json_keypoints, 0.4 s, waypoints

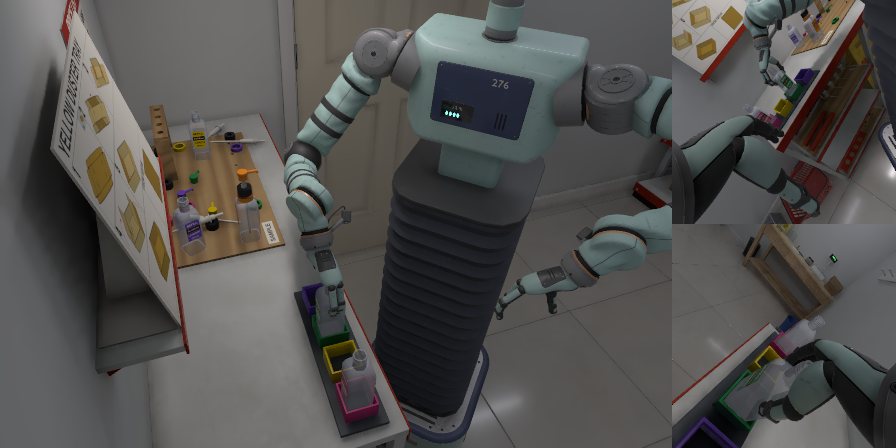R 437 -139 124, 0 -1 -100, 69 72 -1, 46, tips 13 9 104, 18 68 105, 3 68 105. L 337 210 182, 0 0 -100, -50 87 0, 81, tips 13 10 103, 18 -89 104, 3 -90 105. Base. Camera 1014 160 879, -68 -34 -65, -46 89 1
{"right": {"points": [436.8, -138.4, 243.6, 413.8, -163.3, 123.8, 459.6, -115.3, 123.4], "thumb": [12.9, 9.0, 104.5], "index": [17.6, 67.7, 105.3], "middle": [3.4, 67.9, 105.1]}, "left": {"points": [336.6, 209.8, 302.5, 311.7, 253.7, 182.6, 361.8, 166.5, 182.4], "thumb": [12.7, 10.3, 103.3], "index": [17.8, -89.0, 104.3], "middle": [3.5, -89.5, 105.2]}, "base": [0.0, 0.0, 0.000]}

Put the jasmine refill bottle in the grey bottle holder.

{"right": {"points": [436.7, -138.1, 236.3, 415.5, -161.4, 116.4, 458.0, -116.8, 116.1], "thumb": [13.3, 9.8, 104.5], "index": [17.2, 67.2, 105.1], "middle": [3.3, 67.7, 105.1]}, "left": {"points": [336.4, 209.8, 302.5, 311.6, 253.8, 182.6, 361.7, 166.6, 182.4]}}
